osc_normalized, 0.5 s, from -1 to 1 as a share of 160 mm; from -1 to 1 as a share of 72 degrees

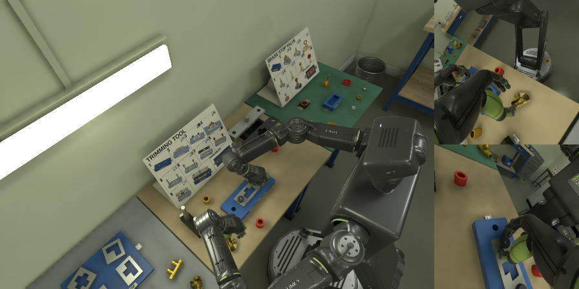R 425 25 59, -2 0 -100, -79 -61 2, 36, tips 15 21 124, 24 72 125, 7 72 125, -10 40 66, -22 39 59. L 370 309 91, 8 12 -99, 53 84 14, 43, tips 15 -18 124, 24 -75 125, 6 -76 125, -10 -40 66, -21 -39 59. Base. Camera 167 585 1143, 39 -47 -79, -81 -58 -6

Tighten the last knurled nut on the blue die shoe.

[-0.005, 0.003, 0.002, -0.002, 0.002, -0.062, 0.53, 0.000, 0.029, 0.000, 0.000, -0.039, 0.000, 0.000, -0.018, 0.001, 0.000, 0.000, 0.000, 0.000, 0.000, 0.000, 0.000, 0.000, 0.000, 0.000, 0.000, 0.000, 0.11, 0.000, 0.000, 0.000, 0.000, 0.000, 0.000, 0.000, 0.000, 0.000, 0.000, 0.000, 0.000, 0.000, 0.000, 0.000, 0.000, 0.000, 0.000]
